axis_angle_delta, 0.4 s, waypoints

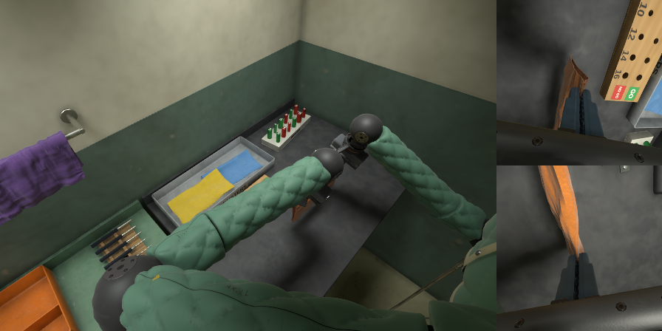R 543 -234 155, 25 1 -97, 97 0 25, 2. L 545 -37 155, 25 0 -97, 97 0 25, 3. Base. Camera 291 411 854, 51 -45 -73, -70 -71 -4

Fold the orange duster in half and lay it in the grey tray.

right position: 0.1 0.1 -0.1; rotation: -0.32 0.94 -0.11 0.2; gripper: 0.0
left position: 0.1 0.1 -0.1; rotation: 0.20 0.95 -0.25 0.2; gripper: 0.4
base: 0.0 0.1 0.0
